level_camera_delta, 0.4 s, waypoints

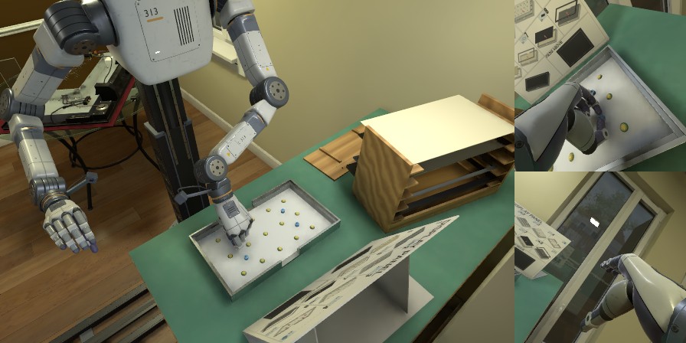R -400 590 420, 56 57 -60, 39 -82 -42, 96, tips 15 -12 123, 21 106 124, 4 106 125, -13 107 122, -28 104 102. L -101 756 532, 0 100 -1, -58 1 81, 1, tips 17 -34 106, 19 -56 108, 6 -45 64, -10 -43 57, -22 -42 51. Base. Camera 763, -3 68 74, 100 5 0

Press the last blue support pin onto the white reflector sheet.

R501501498500499501500t500500500r500500500l500500500 L500504500500500500499t499500500i500500500m500500500r500500500l500500500 B500501500
